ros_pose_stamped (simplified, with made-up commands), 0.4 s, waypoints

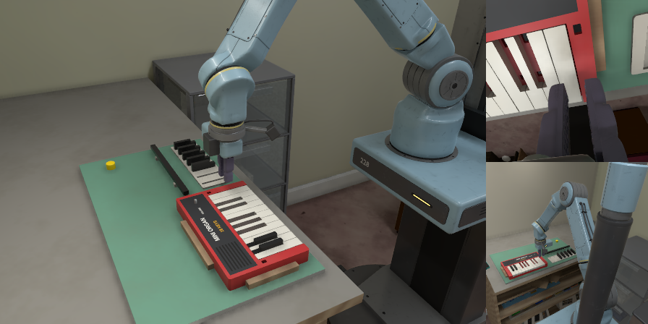R 563 -31 78, 0 -2 -100, 2 -100 2, 14. Base. Camera 855 626 514, -39 -78 -49, -90 44 0
pose: {position: {x: 0.5631, y: -0.0305, z: 0.0780}, orientation: {x: 1.000, y: 0.010, z: 0.000, w: 0.011}}
gripper: {position: 0.0141}
base: {forward: 0.0000, left: 0.0000, turn_left: 0.000}

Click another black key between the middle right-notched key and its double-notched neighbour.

pose: {position: {x: 0.5624, y: -0.1563, z: 0.0705}, orientation: {x: 1.000, y: 0.010, z: -0.002, w: 0.004}}
base: {forward: 0.0000, left: 0.0001, turn_left: 0.000}
